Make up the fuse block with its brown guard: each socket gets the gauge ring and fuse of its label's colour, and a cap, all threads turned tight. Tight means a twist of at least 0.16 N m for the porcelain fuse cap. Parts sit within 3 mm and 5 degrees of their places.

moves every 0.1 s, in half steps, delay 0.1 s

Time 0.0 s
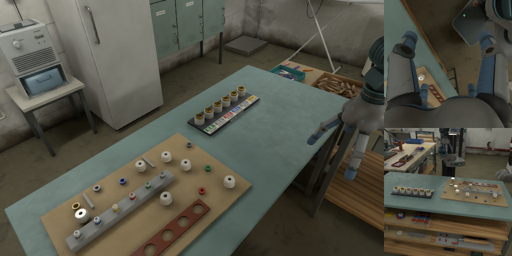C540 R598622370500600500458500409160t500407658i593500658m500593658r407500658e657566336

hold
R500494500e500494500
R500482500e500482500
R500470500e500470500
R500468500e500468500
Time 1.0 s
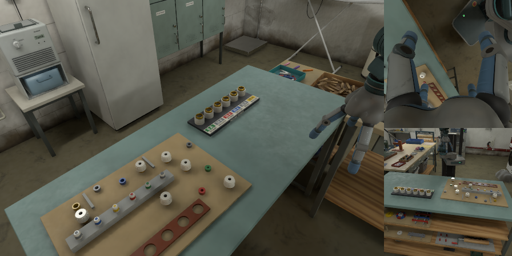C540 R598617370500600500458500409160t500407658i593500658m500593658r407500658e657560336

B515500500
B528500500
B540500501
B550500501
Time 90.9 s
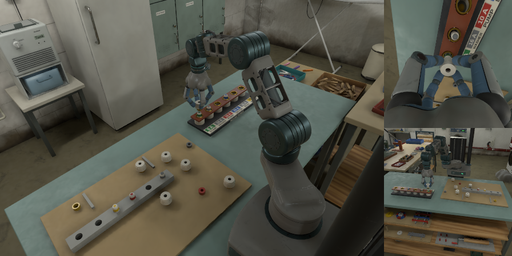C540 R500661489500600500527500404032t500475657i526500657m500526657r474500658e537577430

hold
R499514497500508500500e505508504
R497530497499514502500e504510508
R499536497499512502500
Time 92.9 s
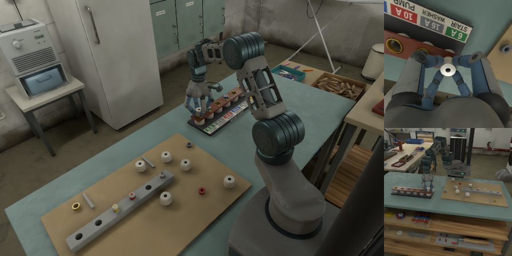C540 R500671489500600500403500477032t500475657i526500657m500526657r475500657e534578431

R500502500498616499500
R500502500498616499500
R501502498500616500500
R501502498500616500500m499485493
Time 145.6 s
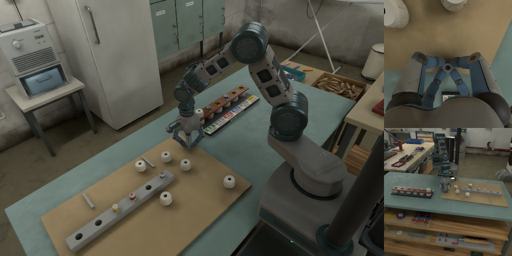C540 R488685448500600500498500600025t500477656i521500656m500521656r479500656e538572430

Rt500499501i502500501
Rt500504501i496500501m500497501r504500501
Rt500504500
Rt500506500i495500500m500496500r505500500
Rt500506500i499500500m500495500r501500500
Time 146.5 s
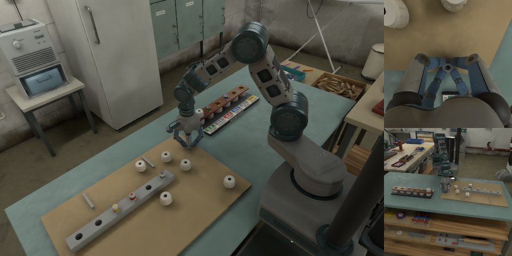C540 R488685448500600500498500600021t500480658i520500658m500520658r480500658e538571430

R500496500
R500482500t500508497m500489495
R500462500r513500494
R500432500
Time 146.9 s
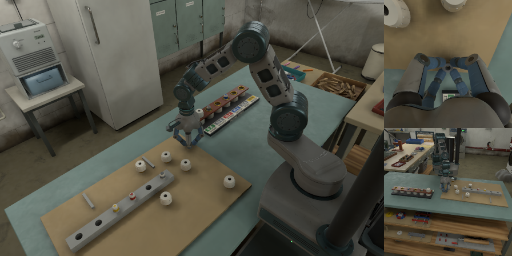C540 R488683448500600500498500600020t500480657i519500657m500519657r481500657e539571430

R503408503
R517400523
R533408549
R553440582e555492525
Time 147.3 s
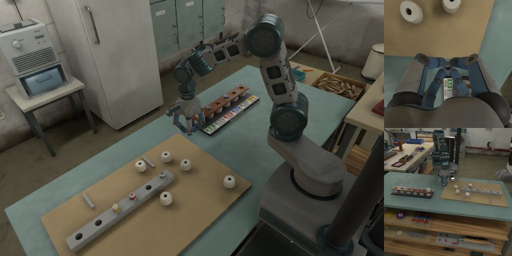C540 R490665451500600500498500600020t500480657i519500657m500519657r481500657e548566427

R566472604
R575492613
R575498613
R576500611
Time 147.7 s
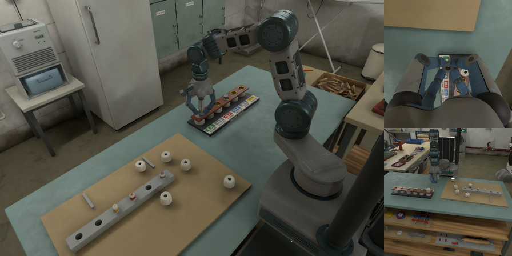C540 R504659472500600500498500600020t500480657i519500657m500519657r481500657e558565434

R575502613
R575502613
R573500613
R574500611
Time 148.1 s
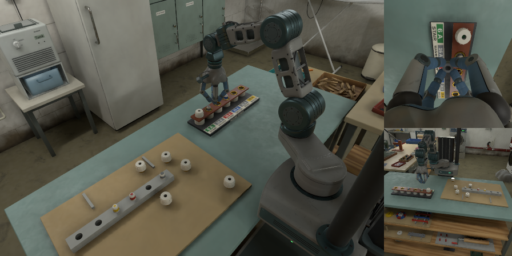C540 R520659495500600499498501600020t500480657i519500657m500519657r481500657e563567444

R574500611
R572500610
R570500605
R561504593e523542558
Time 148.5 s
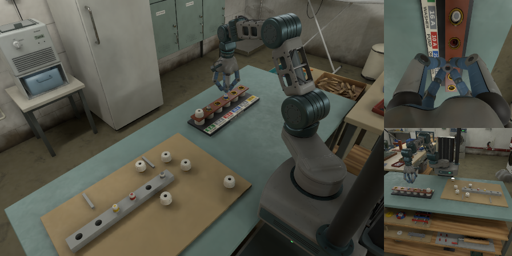C540 R533659516500600499498501600020t500480657i519500657m500519657r481500657e567573456

R553508582
R541518562
R527526542
R513526522
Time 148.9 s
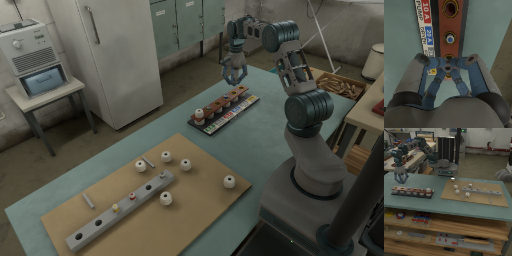C540 R546661534500600499498501600020t500480657i519500657m500519657r481500657e571582467

R505522508
R500514500
hold
hold
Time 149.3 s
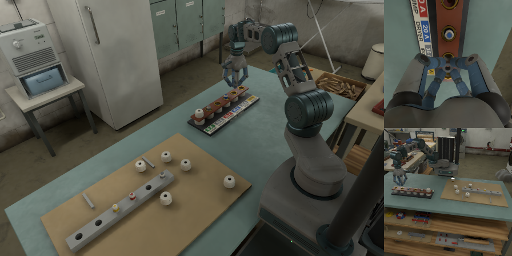C540 R547665535500600500498500600020t500480657i519500657m500519657r481500657e572585470

hold
R497512501
R497526501
R497536501
R498534499
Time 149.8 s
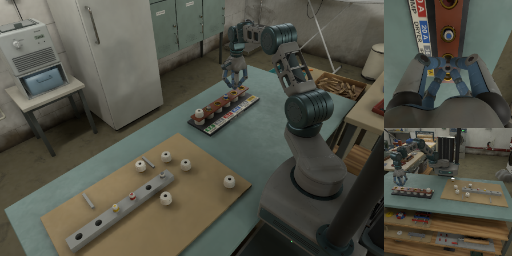C540 R546668536500600500498500600020t500480657i519500657m500519657r481500657e571585470

R501528498t500507497m500488494
R500520500
R500514500
R500508500
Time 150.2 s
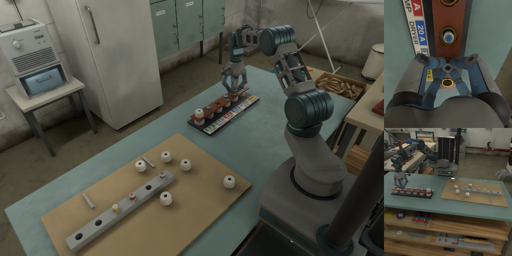C540 R546674536500600500498500600020t500480657i519500657m500519657r481500657e571587471

R500504500
hold
hold
hold
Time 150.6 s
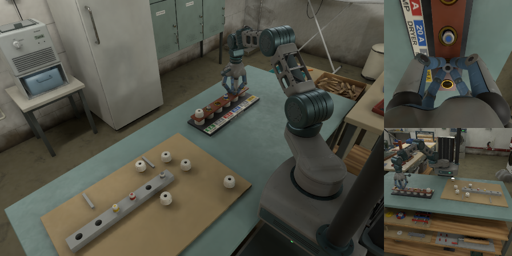C540 R546675536500600500498500600020t500480657i519500657m500519657r481500657e571587472

Rt500504498i493500497m500494497r507500497
Rt500501500i501500500m500501500r501500500
R500498500t500498500i502500500m500502500r498500500
Rt500496500i504500500m500504500r496500500
Rt500489500i511500500m500510500r489500500
Rt500486500i514500500m500513500r485500500
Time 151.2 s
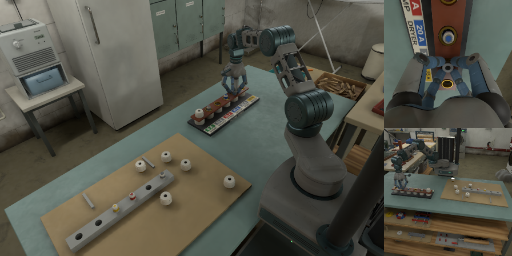C540 R546675536500600500498500600027t500477657i522500658m500523657r477500658e571587472

Rt500490500r489500500
Ri506500500
hold
hold
R500490500
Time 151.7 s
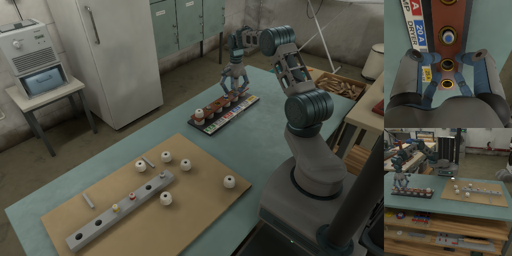C540 R546675536500600500498500600050t500465657i535500658m500535657r465500658e571587472

R500472500
R490452486
R474442460
R453450431
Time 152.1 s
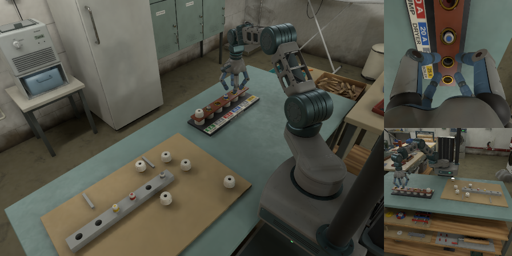C540 R546670535500600500498500600050t500465657i535500658m500535657r465500658e571585470

R437470406
R429488392
R426496389
R426498389e483470442
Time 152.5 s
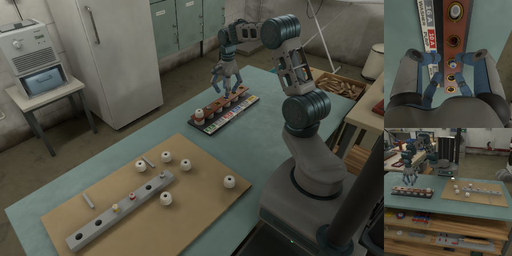C540 R532663514500600501498499600050t500465657i535500658m500535657r465500658e567574457

R424500389
R426500389
R425500387
R425500387
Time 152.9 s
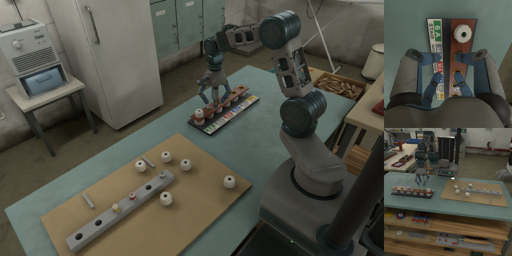C540 R518663494500600501498499600050t500465657i535500658m500535657r465500658e563569445

R426500389
R426500389
R426500389
R426498389
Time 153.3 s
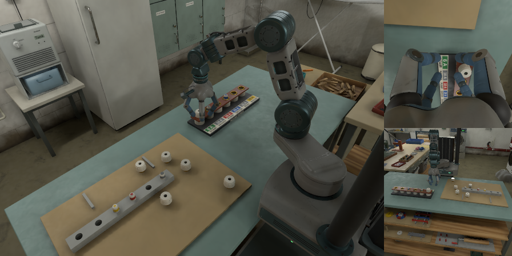C540 R501663468500600500498500600050t500465657i535500658m500535657r465500658e556566435

R424500389
R424500389
R426500389e455508462
R426500389e452510463
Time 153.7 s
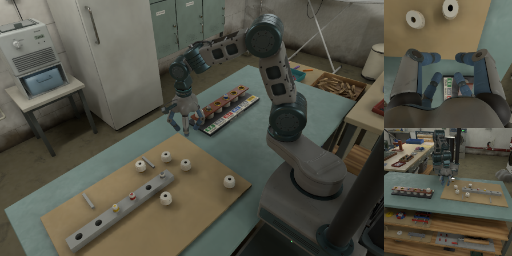C540 R485663445501600500498500600050t500465657i535500658m500535657r465500658e547565426

R426500389
R426500389
R426500389
R426500389
